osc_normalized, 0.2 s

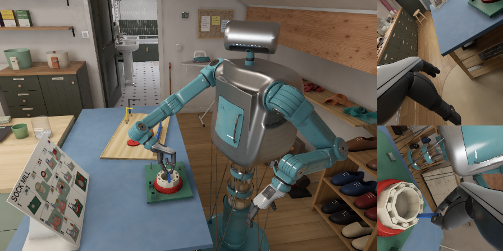R 428 27 125, 4 46 -89, -97 23 8, 0, tips 15 36 124, 16 56 126, 7 44 63. L 192 365 90, -14 -3 -99, -99 -5 14, 96, tips 15 12 123, 21 -106 124, 4 -106 125. Base. Camera 725 846 794, -38 -81 -45, -91 42 1

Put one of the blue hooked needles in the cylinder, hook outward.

[0.000, -0.001, -0.032, 0.000, 0.000, 0.000, 1.00, 0.000, 0.000, 0.000, 0.000, 0.000, 0.000, 0.000, 0.000, 0.000, 0.000, 0.000, 0.000, 0.000, 0.000, 0.000, -1.00, 0.000, 0.000, 0.000, 0.000, 0.000, 0.000, 0.000, 0.000, 0.000, 0.000, 0.000, 0.000]
